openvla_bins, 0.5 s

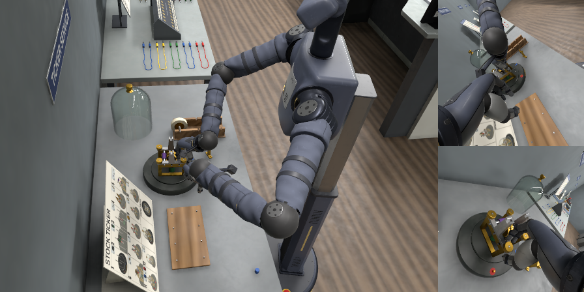R -146 54 1614, -13 67 73, -66 -61 44, 32, tips 12 23 124, 24 69 125, 7 71 126, -10 41 59, -22 41 53. L -71 139 1381, -8 71 70, 16 70 -69, 15, tips 15 -25 124, 15 -68 126, 6 -43 74, -10 -40 66, -21 -39 60. Base. Camera 1311, 8 -71 -70

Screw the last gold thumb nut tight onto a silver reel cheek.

127 129 127 130 118 117 75 129 132 127 129 125 128 128 124 127 128 127 132 129 127 132 128 128 128 128 128 128 40 128 128 128 128 128 128 128 128 128 128 128 128 128 128 128 128 128 128
